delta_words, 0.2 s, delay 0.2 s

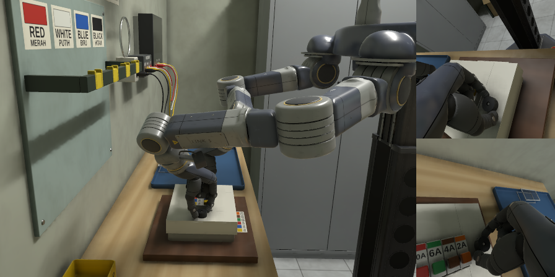R -8 388 931, 0 100 0, -74 0 67, 14, tips 14 27 124, 15 67 126, 6 45 63, -10 43 56, -22 42 51. L -9 389 763, 0 100 0, -72 0 -69, 13, tips 16 -28 124, 15 -68 125, 6 -45 63, -10 -43 56, -22 -42 51. Base. Camera 483, 1 26 96, 100 -2 0

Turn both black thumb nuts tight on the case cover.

R right 1 away 1 ccw 42 open 2t500500500i500501500m500500500r500499501l501500501 L near 1 ccw 51 open 2t500501500i500500500m500501503r500502503l500502502
